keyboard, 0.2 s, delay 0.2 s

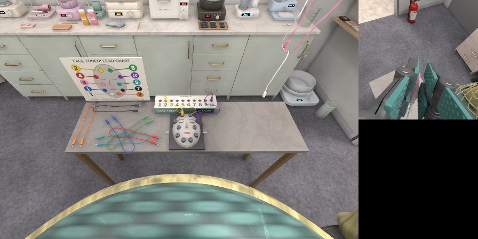R 466 140 608, 47 77 -44, -68 0 -73, 11. Base. Camera 808, 0 80 60, 100 0 0

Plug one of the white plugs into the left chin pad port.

> x5
